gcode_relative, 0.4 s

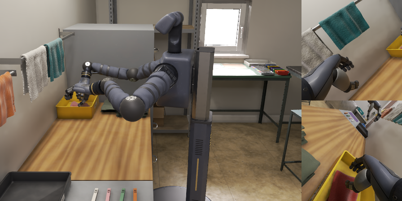R 642 -143 104, 9 9 -99, -23 97 7, 38, tips 14 20 124, 21 73 125, 4 73 125, -13 74 121, -27 76 109. L 500 264 242, 56 -7 -83, -82 10 -56, 44, tips 15 -17 124, 21 -76 125, 4 -77 126, -13 -77 122, -28 -79 109. Base. Camera -168 1533 731, 21 -92 -33, -98 -22 1

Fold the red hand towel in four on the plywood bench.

T1 G91 G1 X-1.5 Y-2.7 Z-44.5 A-0.6 B-0.2 C3.3 S38.0
T2 G91 G1 X0.0 Y0.0 Z0.0 A0.0 B0.0 C0.0 S43.8
